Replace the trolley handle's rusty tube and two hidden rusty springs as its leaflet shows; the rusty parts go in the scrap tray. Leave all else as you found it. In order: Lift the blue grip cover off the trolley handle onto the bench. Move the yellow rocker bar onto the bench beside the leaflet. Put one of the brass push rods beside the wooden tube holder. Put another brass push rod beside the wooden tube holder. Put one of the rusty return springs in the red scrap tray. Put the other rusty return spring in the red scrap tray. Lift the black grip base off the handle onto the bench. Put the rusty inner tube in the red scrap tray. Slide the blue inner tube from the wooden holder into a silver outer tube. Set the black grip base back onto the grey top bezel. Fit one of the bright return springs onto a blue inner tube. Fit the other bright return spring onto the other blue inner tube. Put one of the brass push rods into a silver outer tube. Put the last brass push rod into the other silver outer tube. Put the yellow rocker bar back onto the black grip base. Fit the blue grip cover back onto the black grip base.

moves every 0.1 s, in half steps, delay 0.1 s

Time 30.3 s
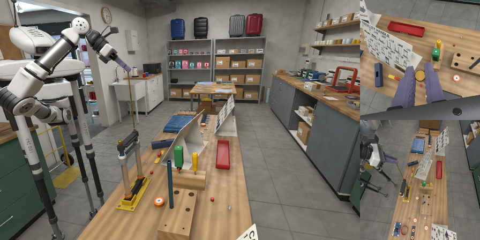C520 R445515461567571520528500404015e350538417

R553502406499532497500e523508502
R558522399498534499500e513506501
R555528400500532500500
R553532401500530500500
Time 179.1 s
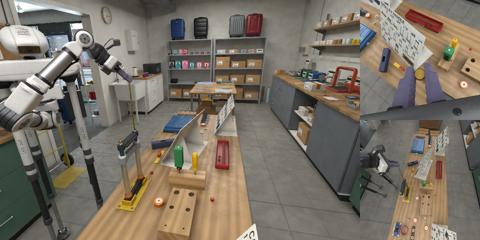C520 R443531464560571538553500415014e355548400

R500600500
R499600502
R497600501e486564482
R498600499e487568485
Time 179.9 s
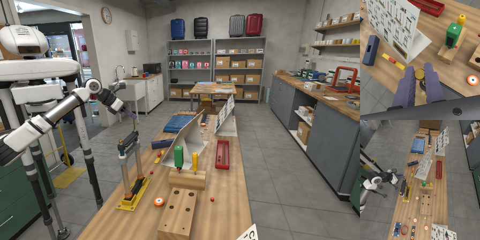C520 R443575463560571538553500415014e348576391

R499560502
R499538502
R499524502
R499512502
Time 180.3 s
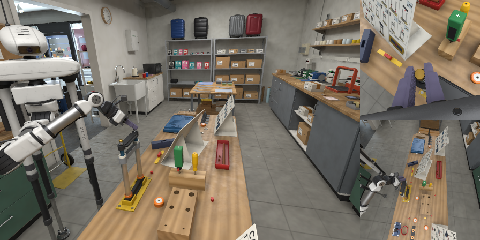C520 R443586463560571538553500415014e344584390

hold
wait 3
R499504502
R499508502
R500500500
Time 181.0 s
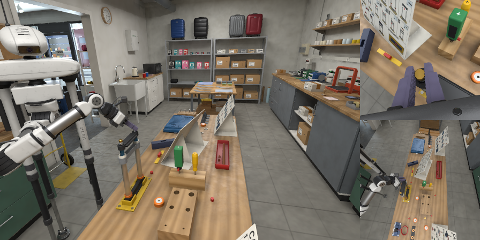C520 R443587463560571538553500415014e344585390

hold
hold
hold
hold
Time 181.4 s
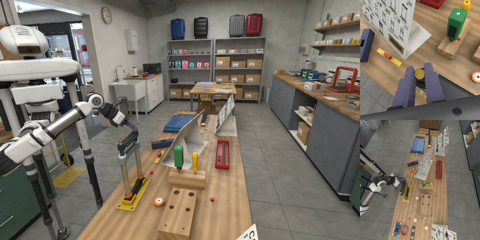C520 R443587463560571538553500415014e344585390

hold
R501500503500500500530
hold
hold
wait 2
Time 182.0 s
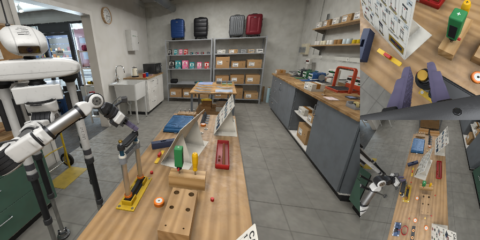C520 R443587464560571538553500415030e344585390

hold
hold
R504486506499498502500
R508470517496494503500
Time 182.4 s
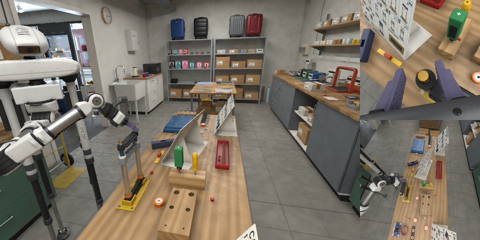C520 R443587464560571538553500415044e344585390

R518486546490488507500
R531516576483482512500
R536540592477476516500
R532552592477474516500
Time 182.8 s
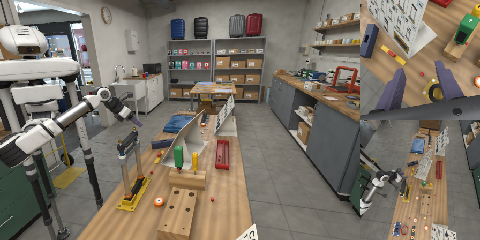C520 R447586473553576538560498420044e356577394

R527560588478476514500
R526564585478476514500
R525568583477476516500
R523572579477476516500
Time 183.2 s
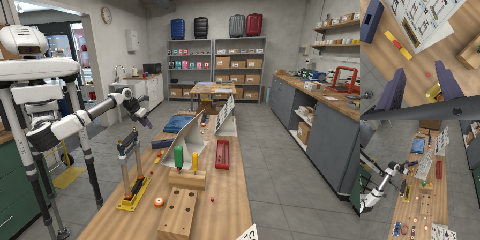C520 R454598493536588532575493434044e377571406

R520574576478476514500
R521576574481476513500
R517580572481478513500
R516582569481478513500
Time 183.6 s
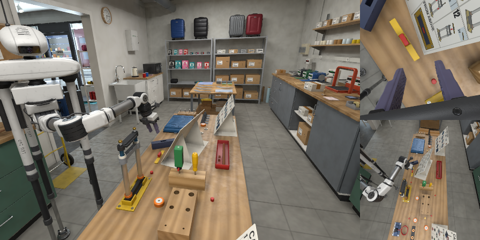C520 R459614509521595522586493450044e394570424

R515584567482478511500
R514586564482480511500
R513588561484482510500
R512590559485484508500
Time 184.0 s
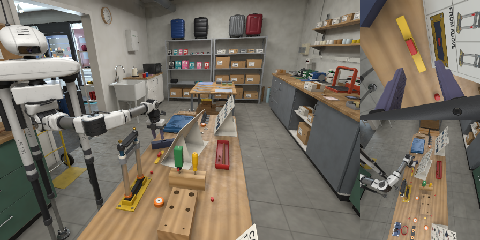C520 R462632524508599511594496465044e406575443

R509586551488486507500
R507580543490490507500
R505562527494494504500
R504542515496496500500
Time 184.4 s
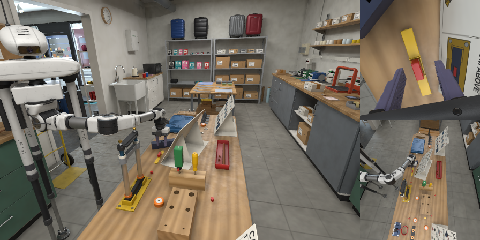C520 R465651536501600502597500475044e411583462

R502522505498498499500
R499506502500498500500
R500500500
hold
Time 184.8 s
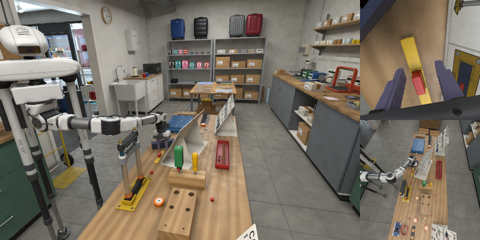C520 R465657538500600500597500477044e412586466

R499500497
R488510479
R475522455500498500500e490516447
R475538453
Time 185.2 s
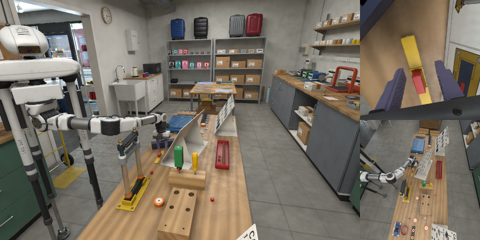C520 R464658536500600500597500478044e411586463

R483548470
R493544488
R497532496
R500516500500498500500
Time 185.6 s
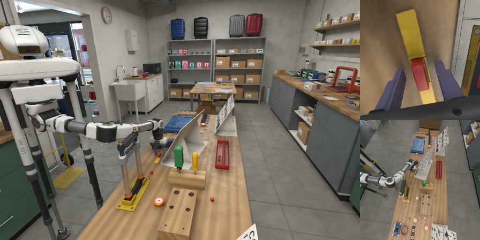C520 R460667529500600500598500478044e409591456

hold
hold
R500500500500500500460
R500500500500500500460
R500500500500500500460
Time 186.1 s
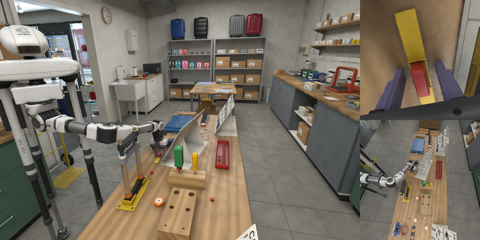C520 R460669529500600500598500479044e409592456

hold
R500500500500500500467
hold
R500492500
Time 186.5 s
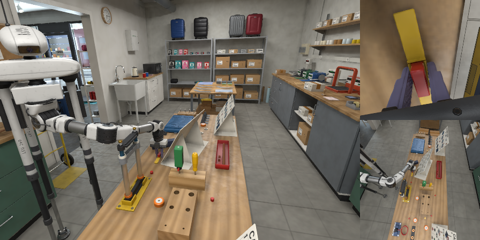C520 R460669529500600500598500479023e409592456

R501468498
R501436498
R503408499
R505394494
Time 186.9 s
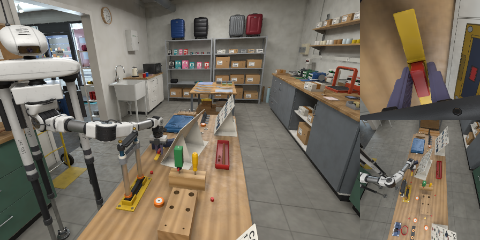C520 R460659529500600500598500479023e409588455

R511390481
R515394467
R518400456499502502500
R519406445
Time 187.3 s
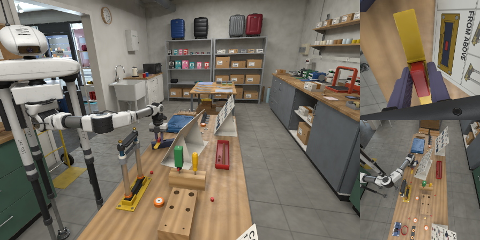C520 R463636524500600500598500479023e409577451

R518410438
R515414430
R513418424500500500500
R509422418
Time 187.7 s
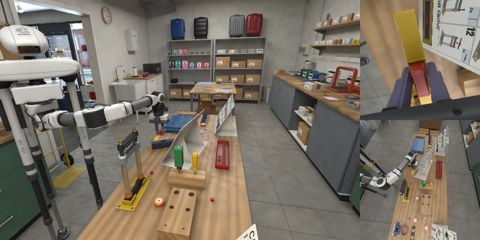C520 R466617509500600500598500479023e405567444

R505428414
R498432411
R489436409
R483440408
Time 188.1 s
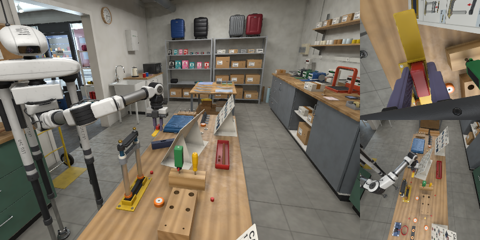C520 R466601491500600500598500479023e399559434

R475442407e458482447
R468448408
R460454406501500503500
R454458410
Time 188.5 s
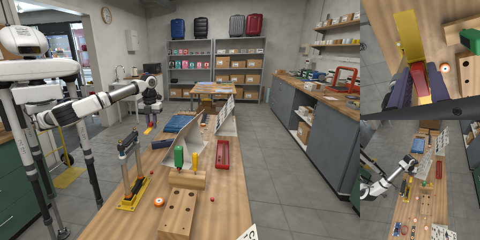C520 R460589470501600500598499479023e389554423

R450464424
R454474439
R465484457
R477492474e471486482
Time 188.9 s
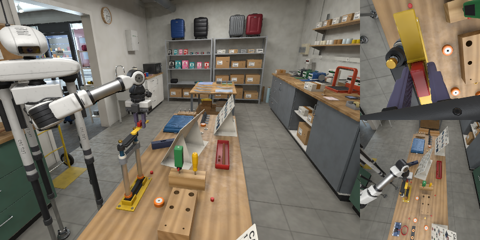C520 R450583455500600500598500479023e377552412

Re484488492
hold
hold
hold
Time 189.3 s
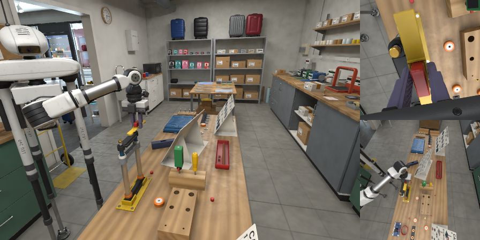C520 R448582453500600500598500479023e373550409

R477502483
R457504464
R452504460
R462504469500498500500
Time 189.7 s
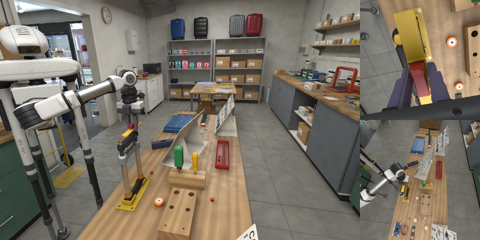C520 R442583448500600500598500479023e369550406

R479502484
hold
R498500499
hold
R500500500
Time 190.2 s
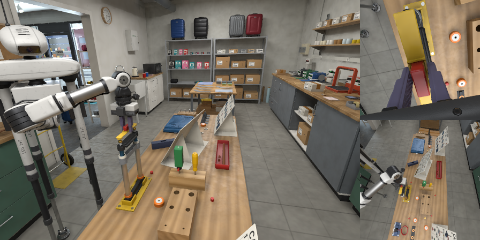C520 R438583445500600500598500480023e363551402

hold
R501502503
R499506502
R500510500
R500512500
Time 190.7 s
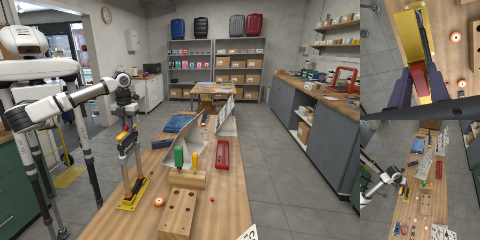C520 R438584445500600500598500480023e363551402

R500512500
R500512500
R500512500
R500510500
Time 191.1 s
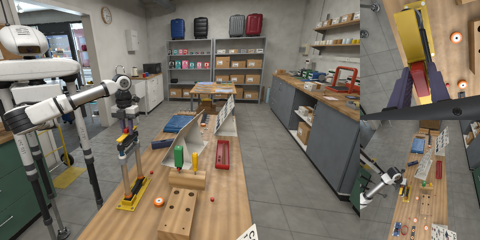C520 R438586445500600500598500480023e363553402

R500500500
hold
hold
hold
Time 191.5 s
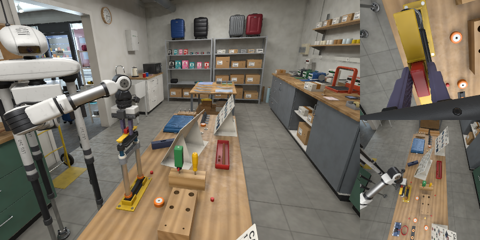C520 R438586445500600499598500480023e363553402

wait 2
R500500500502500501540
R500500500502500501540
R500500500500500500540
R500500500500500500540
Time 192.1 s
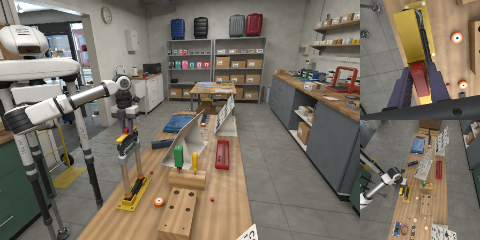C520 R438586445500600500598500480023e363553402

R500500500500500500540
hold
hold
hold
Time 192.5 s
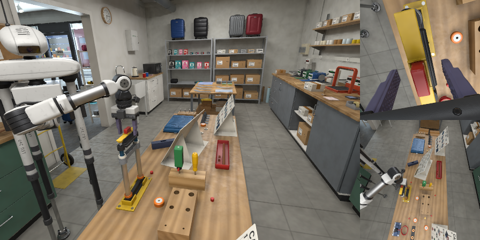C520 R438586445500600500598500480063e363553402

R500492500
R500468500
R505446509501504498500
R512436532501514498500
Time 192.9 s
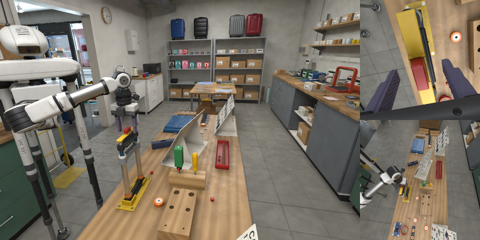C520 R438582445500600500598500480064e363551402

R520444556500524500500
R531470581500530500500
R536500594500532500500
R534518598498532499500
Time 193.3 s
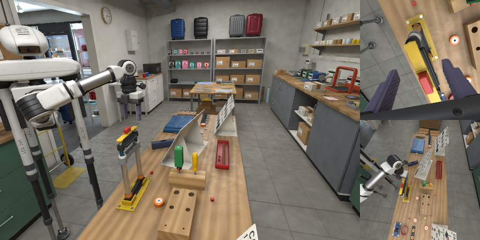C520 R443573459500600500593500462064e370543410

R532526597498530499500
R530532596500530500500
R529536593501530498500
R529542593501528498500
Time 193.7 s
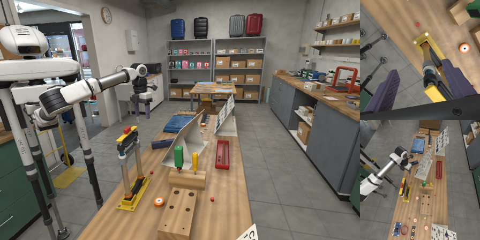C520 R450579480499600500581501442064e382541422

R528544592501526498500
R527548590501526498500
R525550589498526499500
R526552587498524499500
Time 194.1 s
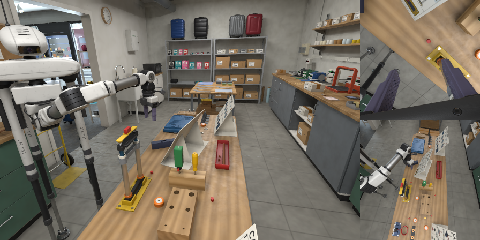C520 R456589500500600500568500426064e392543434

R526554587501522498500
R524556586501522498500
R523560583501522498500
R521560583501520498500
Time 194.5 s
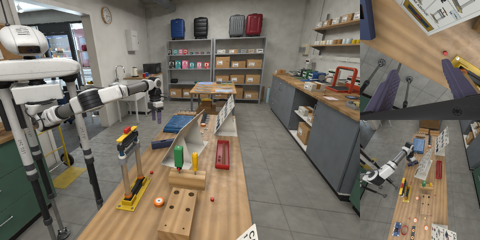C520 R462601518499600500554500416064e402548449

R521562583501518498500
R520564580499516497500
R518568579501516498500
R519568577501514498500
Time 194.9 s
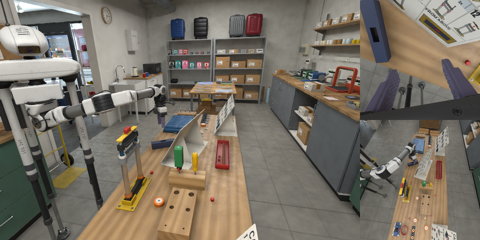C520 R466614536500600500542500409064e408555464

R519570577501512498500
R516572574501510498500
R515574571501510498500
R516576569498508499500
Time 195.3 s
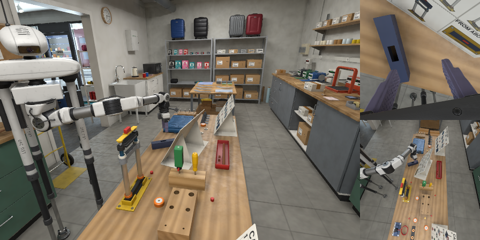C520 R470630552500600500533500406064e411565481

R514578564
R510574553501502498500
R508564539
R507548523501502498500
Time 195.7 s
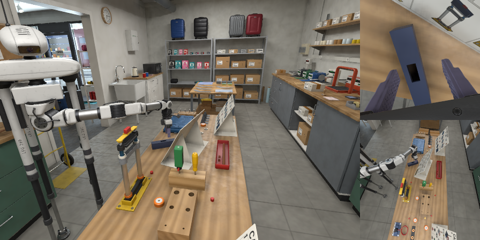C520 R473646565499600500530500404064e410577500

R504530511
R501512503
R500504500
hold
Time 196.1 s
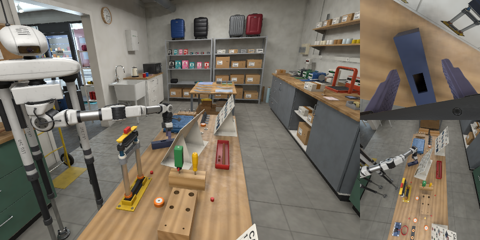C520 R473652568500600500529500404064e408582506

hold
R470518497
R444538496
R450552494
R470556497
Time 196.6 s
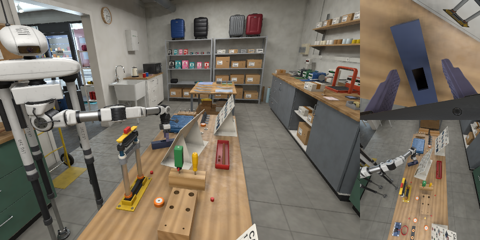C520 R467656567500600500529500404064e410581499

R487548499
R496530498
R500514500
hold
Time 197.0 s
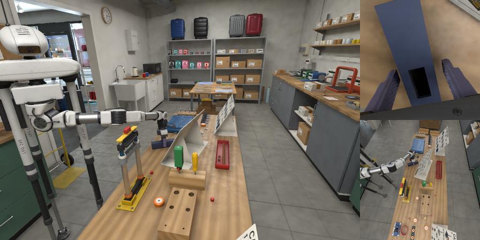C520 R464665567500600500529500404064e411586496

hold
hold
R500498500500498500460
R500500500500498500460
R500500500500500500460
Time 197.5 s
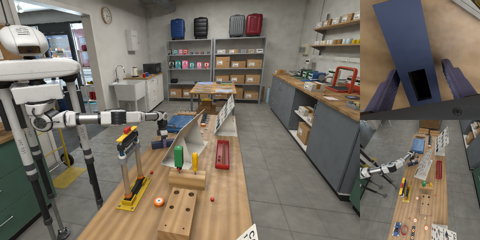C520 R464666567500600500529500404064e410586497

hold
R500500500500500500460
R500500500500500500460
hold
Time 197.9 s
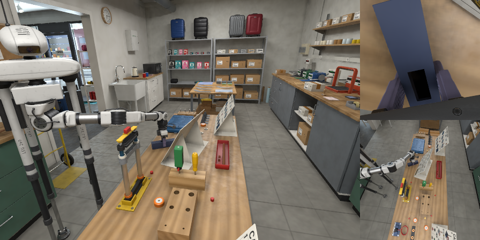C520 R464666567500600500529500404040e410586497

hold
R500486500
R500462500
R498434495
R492412483500496500500
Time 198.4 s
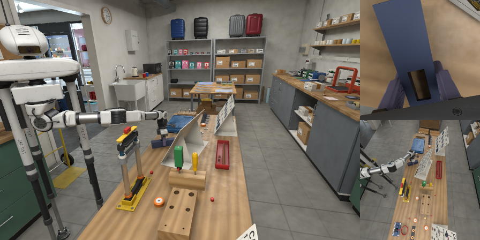C520 R463662567500600500529500404039e411584496

R486402469500494500500
R481402456501492503500
R477406445501490503500
R476408442499488502500
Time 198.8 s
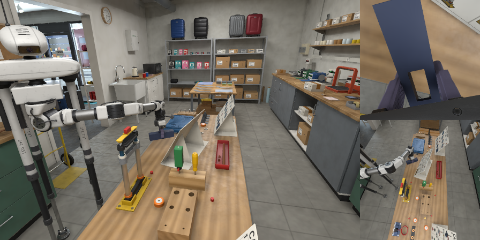C520 R461642561501600500533500406039e412572485

R475410440499488502500
R476410438499488502500
R478412434499488502500
R477416432499488502500
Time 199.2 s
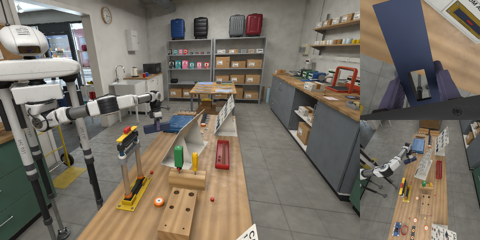C520 R455623548501600500542500409039e410559469

R476418429499488502500
R477420425501486503500
R478422424501486503500
R479424422499484502500e471486434
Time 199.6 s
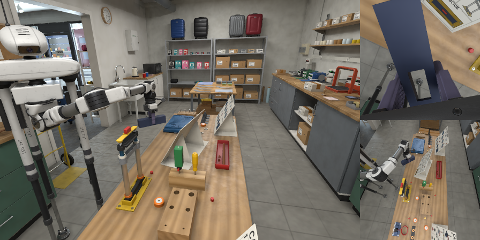C520 R450605532501600500550500414039e404549454

R480426420499484502500e472494436
R482430416499482502500
R482434412499480502500
R481438409501480503500
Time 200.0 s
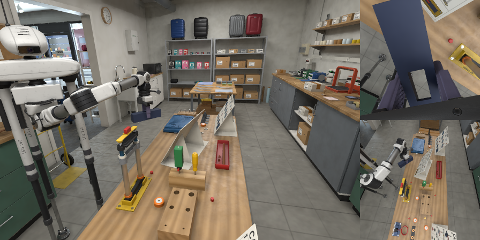C520 R446589515501600500560500420039e397545440

R482442406501478503500
R485446405499476502500
R487452401500476500500
R486458397500474500500e447492444
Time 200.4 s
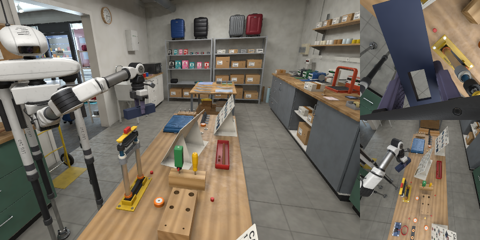C520 R442577495500600500573500431039e387542427

R487468395499472502500
R490476394499470502500
R493486393501468503500
R493494391502466501500e453514454
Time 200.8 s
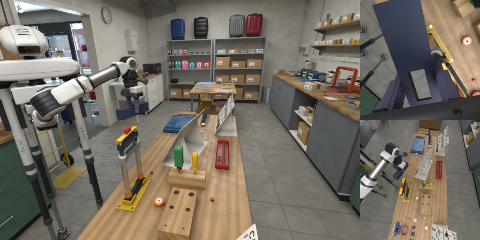C520 R439569473500600500585500448039e376543415

R495510392500464500500e451512457
R498524400500462500500e448504465
R502546426499470502500e461512471
R502568463498484499500
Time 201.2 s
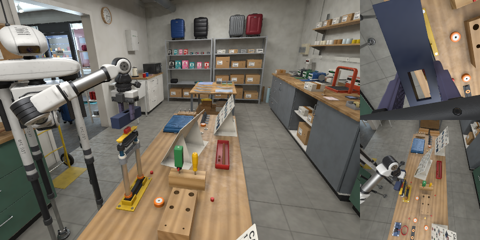C520 R438571450500600501596500473039e365545406

R500570491498494499500
R500552500
R499528502
R499510502
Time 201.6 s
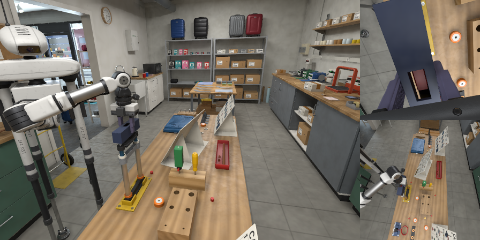C520 R438584445500600500598500480039e363551402

hold
R500500500
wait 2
R501500498
R501504498
R501508498
